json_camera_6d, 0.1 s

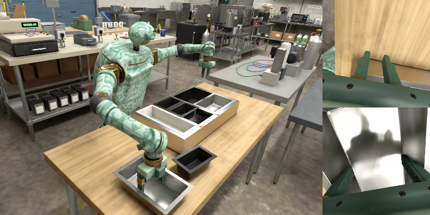R -37 298 834, -6 89 45, 65 -30 69, 99. L 326 -230 1639, -6 89 45, 76 33 -56, 27. Base. Camera 1431, 6 -89 -45
{"right": {"position": [-0.037, 0.298, 0.834], "rotation": [-0.756, -0.335, 0.562, 0.651, -0.305, 0.695], "gripper": 0.099}, "left": {"position": [0.326, -0.230, 1.639], "rotation": [0.653, -0.310, 0.691, 0.756, 0.333, -0.564], "gripper": 0.027}, "base": [0.000, 0.000, 0.000]}

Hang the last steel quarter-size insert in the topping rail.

{"right": {"position": [-0.036, 0.288, 0.828], "rotation": [-0.756, -0.332, 0.564, 0.652, -0.308, 0.693], "gripper": 0.104}, "left": {"position": [0.326, -0.230, 1.638], "rotation": [0.653, -0.311, 0.691, 0.756, 0.333, -0.564], "gripper": 0.027}, "base": [0.000, 0.000, 0.000]}
